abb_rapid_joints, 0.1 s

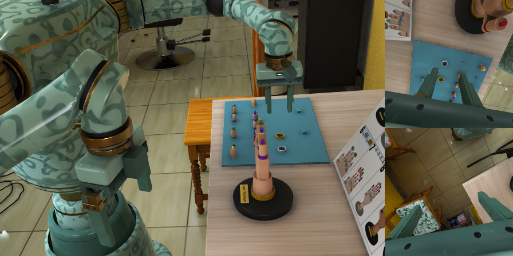R joints 93 69 -64 111 149 -141 97, 440 -363 1045, 0 0 -100, 0 100 0, 110. L joints 98 36 -93 85 -124 103 -57, 564 200 922, 2 -1 -100, -96 -27 -2, 41. Torso joints 280. Base. Camera 741 -744 1463, -36 77 -52, 93 36 -11
T_ROB_R: MoveAbsJ [93.2,68.8,-64.1,110.7,149.5,-140.8,96.7], vmax, fine, tool0;
T_ROB_R: g_MoveTo 110.0;
T_ROB_L: MoveAbsJ [98.4,35.9,-92.9,85.4,-123.5,102.8,-56.8], vmax, fine, tool0;
T_ROB_L: g_MoveTo 41.5;
Set_torso [280.0];
Set_base [0.0,0.0,0.0];

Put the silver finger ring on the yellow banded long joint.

T_ROB_L: MoveAbsJ [94.1,38.9,-93.5,84.7,-124.2,97.9,-58.3], vmax, fine, tool0;
Set_base [0.0,0.1,0.0];
